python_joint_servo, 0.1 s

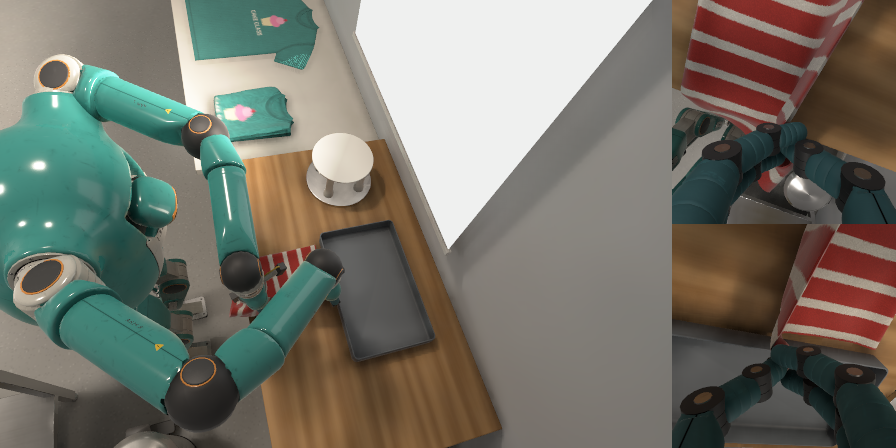R joints 109 72 -108 103 106 -55 -62, 496 -242 123, 15 14 -98, -32 94 9, 0, tips 0 -6 145, 12 -1 144, -12 4 147. L joints 111 -9 -76 60 -89 91 19, 336 -235 124, 8 9 -99, 32 -95 -6, 0, tips 0 5 145, 12 8 142, -12 -6 146. Torso joints 481. Base. Camera 334 -547 1059, 21 44 -87, 96 -25 11
right.servo_j([1.911, 1.264, -1.889, 1.802, 1.842, -0.963, -1.083])
right.gripper.move(0.000)
right.move_thumb(0.000, -0.006, 0.145)
right.move_index(0.012, -0.001, 0.144)
right.move_middle(-0.012, 0.004, 0.147)
left.servo_j([1.944, -0.158, -1.321, 1.043, -1.551, 1.591, 0.336])
left.gripper.move(0.000)
left.move_thumb(0.000, 0.005, 0.145)
left.move_index(0.012, 0.008, 0.142)
left.move_middle(-0.012, -0.006, 0.146)
torso.move(0.481)
base.move(0.000, 0.000, 0.000)

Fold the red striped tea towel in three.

right.servo_j([1.903, 1.207, -1.932, 1.802, 1.805, -0.893, -1.029])
right.move_thumb(0.000, 0.021, 0.128)
right.move_index(0.012, -0.017, 0.134)
right.move_middle(-0.012, -0.020, 0.133)
left.servo_j([1.891, -0.113, -1.359, 1.142, -1.576, 1.556, 0.379])
left.move_thumb(0.000, -0.023, 0.126)
left.move_index(0.012, 0.020, 0.134)
left.move_middle(-0.012, 0.017, 0.134)
